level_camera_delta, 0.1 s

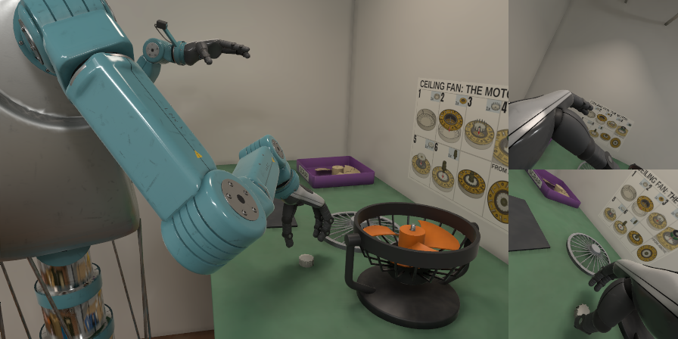R 100 376 716, 0 100 0, 91 0 42, 57, tips 15 11 125, 24 83 125, 7 83 126. L -69 0 1008, 61 26 -75, -79 19 -58, 96, tips 15 12 123, 21 -106 124, 4 -106 125. Base. Camera 431, -1 30 96, 100 2 0

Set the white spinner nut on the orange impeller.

R500510499500500500501t500500500i500500500m500500500 L500500500
